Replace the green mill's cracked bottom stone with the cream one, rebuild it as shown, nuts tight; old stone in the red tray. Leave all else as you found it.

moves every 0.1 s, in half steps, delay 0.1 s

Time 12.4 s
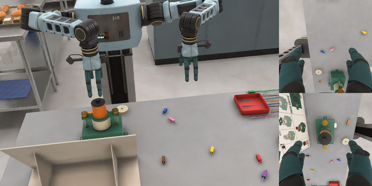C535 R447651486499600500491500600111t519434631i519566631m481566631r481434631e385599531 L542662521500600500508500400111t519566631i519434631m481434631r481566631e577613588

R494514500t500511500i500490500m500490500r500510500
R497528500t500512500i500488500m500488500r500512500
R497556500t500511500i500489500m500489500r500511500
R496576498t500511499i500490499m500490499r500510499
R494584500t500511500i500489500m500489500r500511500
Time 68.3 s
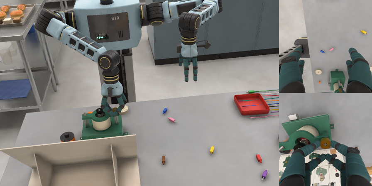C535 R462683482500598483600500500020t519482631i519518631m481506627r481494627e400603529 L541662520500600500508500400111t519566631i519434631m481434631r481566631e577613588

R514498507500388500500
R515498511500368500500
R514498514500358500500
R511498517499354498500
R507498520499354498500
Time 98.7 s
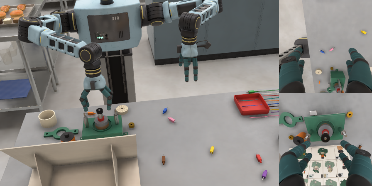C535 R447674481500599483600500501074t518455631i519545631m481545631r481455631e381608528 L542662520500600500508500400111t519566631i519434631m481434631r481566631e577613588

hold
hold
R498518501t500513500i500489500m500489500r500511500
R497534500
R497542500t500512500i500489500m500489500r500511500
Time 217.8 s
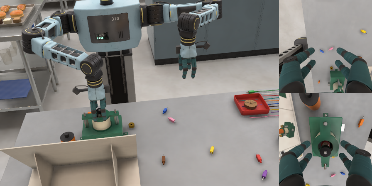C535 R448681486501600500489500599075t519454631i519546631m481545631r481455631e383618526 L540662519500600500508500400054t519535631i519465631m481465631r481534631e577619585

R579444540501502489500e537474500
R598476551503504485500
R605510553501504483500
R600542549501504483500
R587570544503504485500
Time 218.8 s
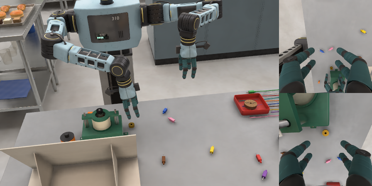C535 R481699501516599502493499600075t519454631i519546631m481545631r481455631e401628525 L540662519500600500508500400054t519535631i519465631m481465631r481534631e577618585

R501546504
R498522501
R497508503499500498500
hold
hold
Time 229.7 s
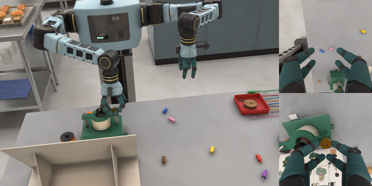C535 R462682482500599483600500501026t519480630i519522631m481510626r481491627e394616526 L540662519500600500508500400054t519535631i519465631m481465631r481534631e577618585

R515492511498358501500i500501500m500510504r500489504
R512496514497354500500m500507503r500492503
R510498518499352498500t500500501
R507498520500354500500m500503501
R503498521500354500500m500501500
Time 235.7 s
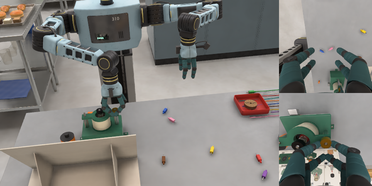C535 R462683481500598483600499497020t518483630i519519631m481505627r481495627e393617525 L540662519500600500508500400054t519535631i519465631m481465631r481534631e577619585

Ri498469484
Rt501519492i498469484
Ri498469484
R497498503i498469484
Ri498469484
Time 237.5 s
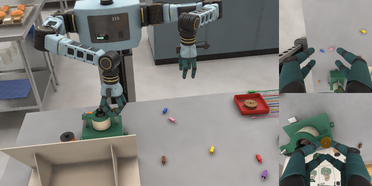C535 R461683481497598482598500482019t519483630i519519631m481505625r481494626e395617525 L540662519500600500508500400054t519535631i519465631m481465631r481534631e577619585

R501496507500482500500t500499500i500501500m500506501r500494501
R505486506500448500500t500497500i500503500m500508501r500492501
R509478508500412500500t500496500i500504500m500509501r500492501
R512478508500382500500t500494500i500505499m500513503r500488503
R513486510500364500500t500496500i500503500m500512504r500488504
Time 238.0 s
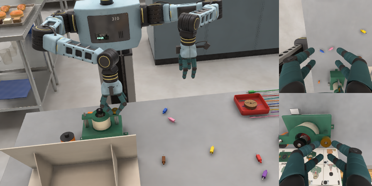C535 R463681482503598482599500517028t519479631i519523631m481514626r481486626e393617525 L540662519500600500508500400054t519535631i519465631m481465631r481534631e577619586

R515496511500356500500i500501500m500510504
R512500514500354500500i500499500r500494502
R509498516500354500500
R504498520500354500500r500499501
R500498521500352500500
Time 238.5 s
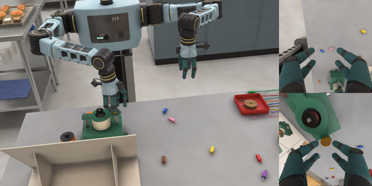C535 R466680485516599495532500595033t519475631i519525631m481525631r481475630e390621525 L540662519500600500508500400054t519535631i519465631m481465631r481534631e577619585

R497500524500352500500
R493500522499352498500
R488500520499354498500m500499500
R485498516499354498500r500501500
R482498513500354500500
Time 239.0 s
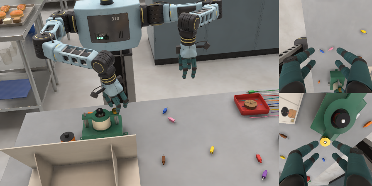C535 R465680489512598512429500571033t519475631i519525631m481525631r481475631e393624525 L540662519500600500508500400054t519535631i519465631m481465631r481534631e577619585

R479500510500352500500
R478500505500352500500
R477500501498352501500
R479498497498354501500
R481498493498354501500
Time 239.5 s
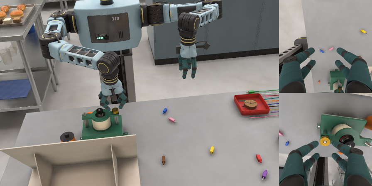C535 R461680491495599516405500468033t519475631i519525631m481525631r481476631e400625525 L540662519500600500508500400054t519535631i519465631m481465631r481534631e577619585

R482498489500354500500
R486500486500352500500
R489502483500354500500
R493512482500360500500
R497518484500376500500
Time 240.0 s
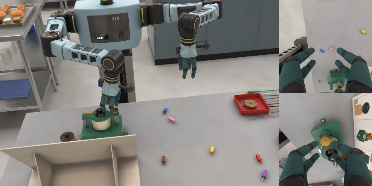C535 R458680487483599502486500401033t519475631i519525631m481524631r481476631e401623525 L540662519500600500508500400054t519535631i519465631m481465631r481534631e577619585

R501516492500416500500
R500508497500456500500
hold
hold
hold
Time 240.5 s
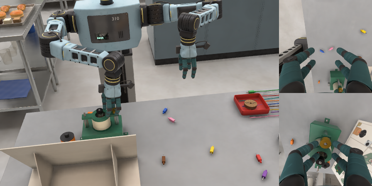C535 R458683485484599494534500406033t519475631i519525631m481524631r481476631e400624525 L540662519500600500508500400054t519535631i519465631m481465631r481534631e577619585

R497500503500504500500t500505500i500494500m500495500r500506500
R497500503500506500500t500502500i500497500m500498500r500502500
R498500504500508500500t500507498i500488497m500488497r500512497
R498498504500508500500t500504500i500495500m500496500r500505500
R498498504500508500500t500503501i500501501m500497501
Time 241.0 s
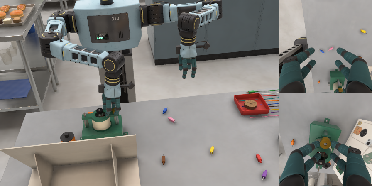C535 R458683485483598495530500405023t519480630i519519630m481518630r481483630e400624525 L540662519500600500508500400054t519535631i519465631m481465631r481534631e577619585

R497498503500508500500t500497501m500499501r500502501
R495498504499514498500t500501500i500497499m500499500r500501500
R497500505500522500500t500509497i500485495m500488496r500512496
R496500508500550500500t500518493i500474488m500477489r500522489
R498498513500582500500t500520491i500469485m500474486r500526486
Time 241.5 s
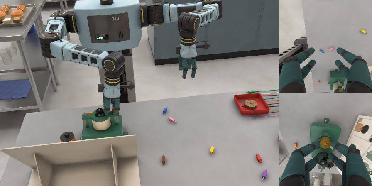C535 R458683486483599497519500402021t519482631i519519631m481511629r481490629e400624525 L540662519500600500508500400054t519535631i519465631m481465631r481534631e577619585

R499498517500612500500m500483490r500518490
R503498519500632500500t500520492i500470485m500483490r500517490
R506498519500642500500
R510498518500646500500
R514498514500648500500e492502499 Le499500496
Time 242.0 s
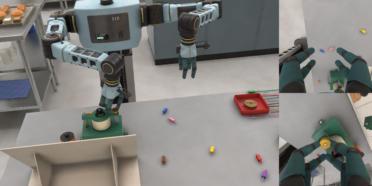C535 R459683490488598513428500431019t519482630i519517630m481506627r481495627e402626525 L540662519500600500508500400054t519535631i519465631m481465631r481534631e577619585

R516498510500648500500
R517498504500648500500
R516498500499648498500
R515498496499648498500
R513498491499648498500
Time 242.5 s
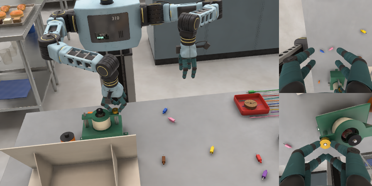C535 R463683491504599517403500523019t518482630i519518631m481506627r481495627e398626525 L541662519500600500508500400054t519535631i519465631m481465631r481534631e577619585

R511498488500646500500
R508498485500646500500
R503498482500648500500
R499498480499648498500
R494498481499648498500
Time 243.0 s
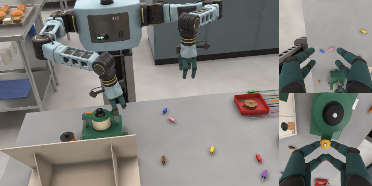C535 R467683488516599504477500597019t518482630i519518631m481506627r481495627e392626525 L541662519500600500508500400054t519535631i519465631m481465631r481534631e577619585

R490498482499648498500e496474501
R486498483500646500500
R483498486500646500500
R480498488500646500500
R476498494500646500500
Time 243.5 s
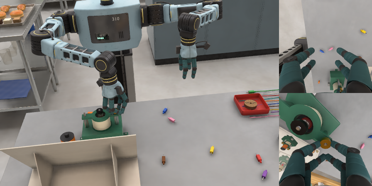C535 R465683483511599487577500564019t518482630i519518631m481506627r481495627e391621525 L541662519500600500508500400054t519535631i519465631m481465631r481534631e577619585

R477498498500636500500
R480498501498616501500
R485498504498576501500
R491498505498538501500
hold
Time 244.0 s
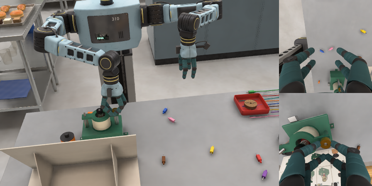C535 R462683482497598483599500484019t518483630i519518631m481506627r481495627e394618525 L540662519500600500508500400054t519535631i519465631m481465631r481534631e577619585

R495498504500502500500
hold
Rt500514494i499476489m500487493r500513493
R497498503500492500500t500505498i500491497m500495498r500505498
R500496503500482500500t500499500i500501500m500501500r500499500
R504488505500448500500t500497500i500503500m500503500r500497500
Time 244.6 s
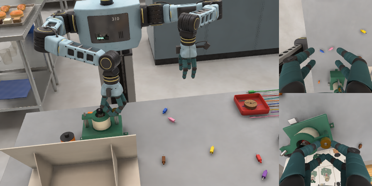C535 R461683482497598483598500482020t518482630i519519631m481506627r481495627e395618525 L540662519500600500508500400054t519535631i519465631m481465631r481534631e577619585

R510480505500412500500t500495500i500504500m500505500r500495500
R512480505500380500500t500493500i500506500m500512502r500487502
R515486508500362500500t500496501m500513503r500486503
R515494511500356500500i500501500m500511503r500488503
R513498515500354500500m500507502
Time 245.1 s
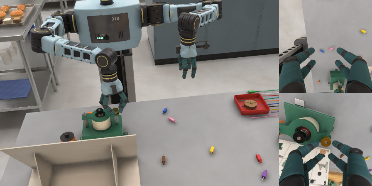C535 R464680483509599486583500555035t519475631i519526631m481519629r481482629e391620525 L540662519500600500508500400054t519535631i519465631m481465631r481534631e577619585

R508500519499352498500r500496501
R504498520499352498500
R500498521499352498500
R495498522500354500500m500501500r500499500
R491500521500354500500
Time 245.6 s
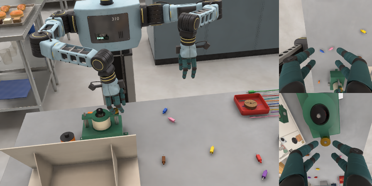C535 R466680487517599502488500599034t519475631i519525631m481524631r481476631e391624525 L540662519500600500508500400054t519535631i519465631m481465631r481534631e577619585

R487500519500354500500
R483500517499352498500
R482500513499352498500
R479498510500354500500
R478498505500354500500
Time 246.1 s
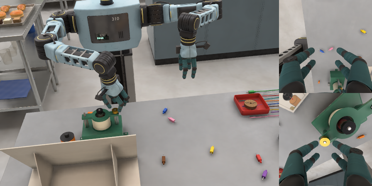C535 R464680490508598516410500544034t519475631i519525631m481524631r481476631e396626525 L540662519500600500508500400054t519535631i519465631m481465631r481534631e577619585

R477498501500354500500
R479498497500352500500
R481498493498352501500
R484498490498352501500
R487500485500354500500
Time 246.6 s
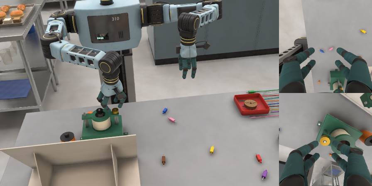C535 R459680490488598512428500431034t519475631i519525631m481524631r481476631e401625525 L540662519500600500508500400054t519535631i519465631m481465631r481534631e577619585

R491502484500354500500
R494512481500360500500
R497520484500374500500
R498516491500416500500
R499508498500458500500
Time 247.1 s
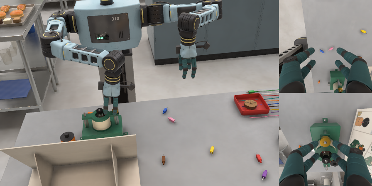C535 R458682486483598497515500401034t519475631i519525631m481524631r481476631e400624525 L540662519500600500508500400054t519535631i519465631m481465631r481534631e577619585

R498502501
hold
hold
R498498501500502500500t500507500i500494500m500495501r500505501
R497498503500504500500t500513500i500488500m500489501r500511501
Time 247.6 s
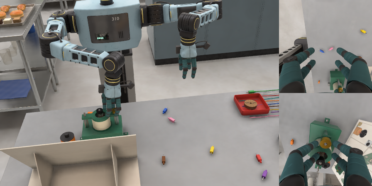C535 R458683485483598494533500406031t519477631i519524631m481523631r481477631e400624525 L540662519500600500508500400054t519535631i519465631m481465631r481534631e577619585

R497498503500506500500t500509500i500491500m500491500r500509500
R498498504499508498500t500507497i500489496m500490496r500510496
R497500503499508498500t500515492i500475488m500481489r500519489
R497500503500510500500t500523487i500464479m500472482r500528482
R498498504500514500500t500523488i500464479m500477485
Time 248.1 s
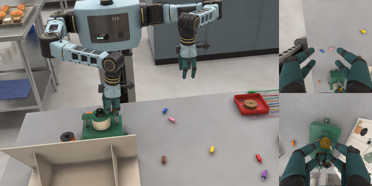C535 R458683485483598495528500404020t518482631i519519631m481506626r481494626e400624525 L540662519500600500508500400054t519535631i519465631m481465631r481534631e577619585

R500496506500522500500t500526487i500462477m500477486r500523486
R501496510500540500500t500526487i500461476m500477485r500523485
R500496513499564498500
R503496516499596498500t501526487
R506496519500620497500
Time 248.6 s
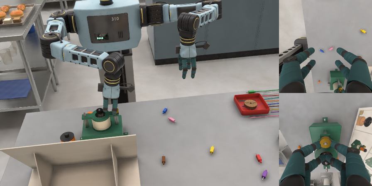C535 R457684487482598501492499400018t518483630i519517631m481505626r481495626e401625525 L540662519500600500508500400054t519535631i519465631m481465631r481534631e577619585

R508498519500636497500
R513496515502642499500
R516496513500644500500e500502500 Le499500496
R518496509500644500500e490500501
R518498503499644498500
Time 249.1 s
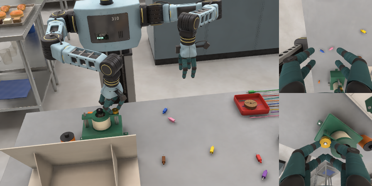C535 R460684491492598516410500456018t518483630i519517631m481505626r481495626e401627525 L540662519500600500508500400054t519535631i519465631m481465631r481534631e577619585

R519498497499646498500
R518496493499646498500
R514496488499646498500
R511496485499644498500
R509496482499644498500
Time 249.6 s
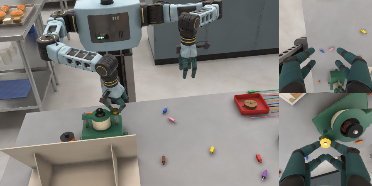C535 R465684491508599515413500550018t518483630i519517631m481505626r481495626e397627525 L541662519500600500508500400054t519535631i519465631m481465631r481534631e577619585

R503498479500644500500
R497496479500642500500
R493496482500624500500
R490496485499604498500
R488496489499584498500
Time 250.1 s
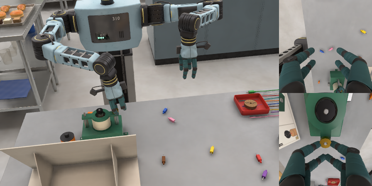C535 R468684487517598501496500600018t518483630i519517631m481505626r481495626e391626525 L541662519500600500508500400054t519535631i519465631m481465631r481534631e577619585

R486496493500574500500
R485496495501568502500
R485496495500566503500
R485496497498564501500e501484502
R485496497498564501500
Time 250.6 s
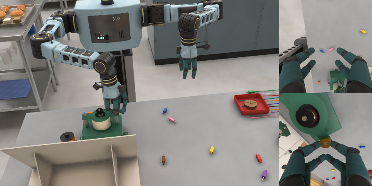C535 R467684484516598492548500588018t518483630i519517631m481505626r481495626e390624525 L541662519500600500508500400054t519535631i519465631m481465631r481534631e577619585

R483496499500564500500
R483498499501566502500
R483496501501566502500
R483496501501566502500
R483496504501566502500
